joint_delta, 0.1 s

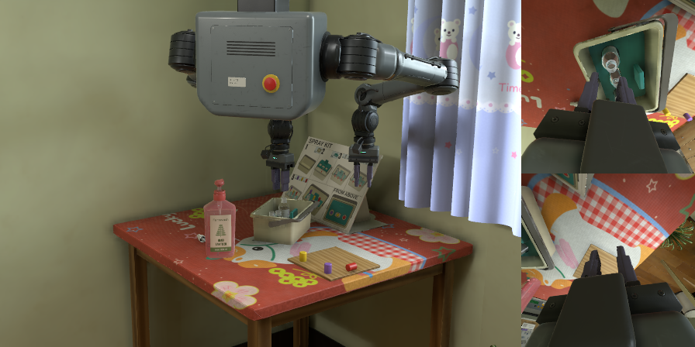R joints 77 37 -101 101 -74 -14 144, 441 -180 212, 0 0 -100, 15 -99 0, 29. L joints 74 23 -104 77 -66 -8 119, 497 127 154, -2 -4 -100, -43 -90 4, 33. Torso joints 570. Base. Camera -1818 -705 815, 90 35 -24, 37 -93 0

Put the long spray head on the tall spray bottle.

R501500501501498501501500 L494551514535510530558511 T499 B500500500
